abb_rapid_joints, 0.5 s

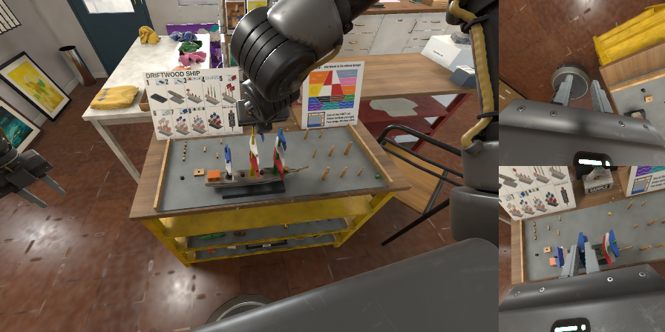R joints 133 10 -122 127 -68 -14 28, 538 -152 1128, 63 -11 -77, -13 -99 4, 13. L joints 113 47 -126 87 -74 24 -11, 526 423 1001, -11 -9 -99, 67 -74 -1, 35. Torso joints 764. Base. Camera 125 -19 1455, 62 -16 -76, -26 -97 0
T_ROB_R: MoveAbsJ [132.6,10.5,-122.4,127.3,-68.2,-13.8,27.6], vmax, fine, tool0;
T_ROB_R: g_MoveTo 12.6;
T_ROB_L: MoveAbsJ [113.2,46.9,-126.0,87.3,-74.0,24.4,-10.7], vmax, fine, tool0;
T_ROB_L: g_MoveTo 34.9;
Set_torso [763.5];
Set_base [0.0,0.0,0.0];

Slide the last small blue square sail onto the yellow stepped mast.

T_ROB_R: MoveAbsJ [131.4,9.9,-122.4,124.2,-67.9,-13.7,25.4], vmax, fine, tool0;
T_ROB_R: g_MoveTo 0.5;
Set_base [-0.1,0.0,0.0];
